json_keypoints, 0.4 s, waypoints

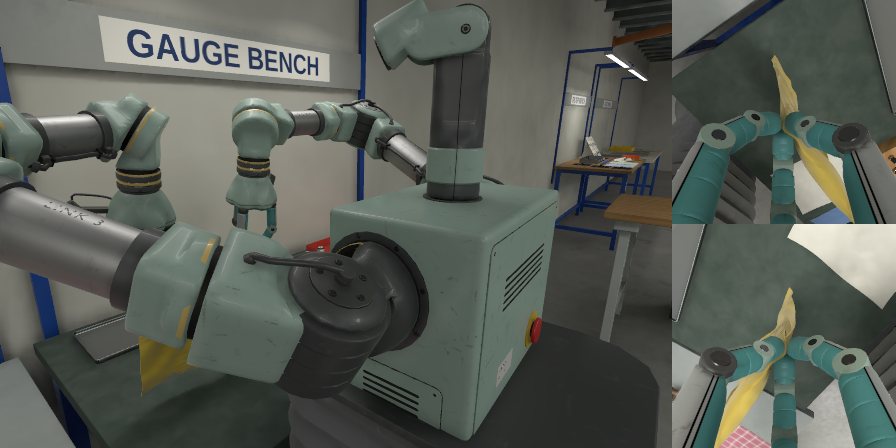R 446 -18 1123, 17 -1 -99, -99 3 -17, 4, tips 0 -9 147, 8 6 147, -9 6 147. L 452 188 1123, 17 -1 -99, 98 -3 17, 4, tips 0 10 147, 9 -6 147, -8 -6 146. Base. Camera -167 452 1372, 62 -74 -26, -77 -64 0
{"right": {"points": [425.8, -16.4, 1241.3, 457.8, -18.0, 1125.1, 434.3, -17.2, 1121.0], "thumb": [0.0, -8.8, 147.1], "index": [8.2, 6.5, 146.8], "middle": [-8.9, 5.8, 146.6]}, "left": {"points": [431.7, 189.7, 1241.5, 463.9, 187.9, 1125.3, 440.2, 188.7, 1121.2], "thumb": [0.0, 9.7, 147.2], "index": [8.8, -5.7, 146.6], "middle": [-8.2, -5.7, 146.5]}, "base": [0.0, 0.0, 0.000]}

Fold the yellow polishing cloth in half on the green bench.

{"right": {"points": [425.9, -16.6, 1243.3, 456.9, -18.2, 1126.9, 435.4, -17.5, 1123.2], "thumb": [0.0, -6.0, 145.9], "index": [8.4, 5.2, 146.7], "middle": [-8.3, 5.1, 147.1]}, "left": {"points": [431.9, 189.2, 1243.4, 463.3, 187.7, 1127.1, 441.4, 188.4, 1123.3], "thumb": [0.0, 7.8, 146.4], "index": [9.0, -5.0, 146.8], "middle": [-8.0, -5.0, 146.9]}}
